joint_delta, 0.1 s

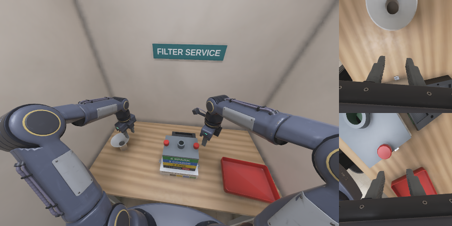R joints -30 19 -11 97 -16 71 147, 424 -129 1061, 0 0 -100, 86 -51 0, 40. L joints 16 23 12 93 -28 65 -104, 470 310 991, 0 0 -100, 93 -36 0, 39. Torso joints 516. Base. Camera 57 11 1539, 75 10 -65, 13 -99 0

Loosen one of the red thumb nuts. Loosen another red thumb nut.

L468485540525491520429500 B500500500
